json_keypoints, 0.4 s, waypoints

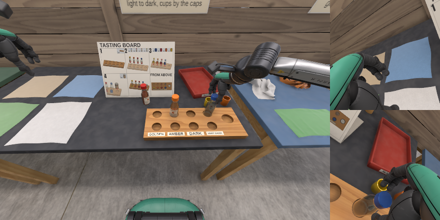R 521 -216 140, 0 0 -100, 100 -1 0, 50, tips 15 14 124, 23 79 126, 6 80 125, -10 40 66, -22 39 60. L 522 456 277, 17 7 -98, -89 -42 -18, 56, tips 15 -11 124, 24 -82 125, 6 -82 125, -10 -41 66, -21 -39 60. Base. Head 0 38. Camera 153 0 448, 68 0 -73, 0 -100 0
{"right": {"points": [521.1, -216.3, 260.3, 485.4, -215.9, 140.4, 555.9, -216.4, 140.2], "thumb": [15.2, 14.0, 124.2], "index": [23.4, 79.2, 125.6], "middle": [5.9, 79.8, 125.1], "ring": [-9.9, 40.0, 65.7], "little": [-21.5, 39.3, 59.7]}, "left": {"points": [502.0, 447.4, 395.2, 488.3, 440.6, 270.3, 555.7, 472.0, 284.1], "thumb": [14.9, -11.5, 124.4], "index": [23.8, -82.0, 125.3], "middle": [5.8, -82.1, 125.4], "ring": [-10.0, -40.5, 66.1], "little": [-21.4, -39.1, 59.7]}, "base": [0.0, 0.0, 0.000], "head": [-0.002, 0.665]}

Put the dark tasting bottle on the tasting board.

{"right": {"points": [524.4, -208.3, 289.3, 489.6, -208.3, 169.3, 559.8, -208.1, 169.4], "thumb": [14.5, 13.6, 124.2], "index": [24.3, 79.5, 125.7], "middle": [5.8, 80.2, 125.5], "ring": [-9.9, 40.0, 65.9], "little": [-21.3, 39.4, 59.7]}, "left": {"points": [501.9, 447.5, 395.6, 488.4, 440.7, 270.7, 555.5, 471.9, 284.5], "thumb": [14.9, -11.8, 124.4], "index": [23.8, -81.2, 125.3], "middle": [5.8, -82.2, 125.3], "ring": [-10.1, -40.6, 65.9], "little": [-21.0, -39.2, 60.1]}, "base": [0.0, 0.2, 0.000]}
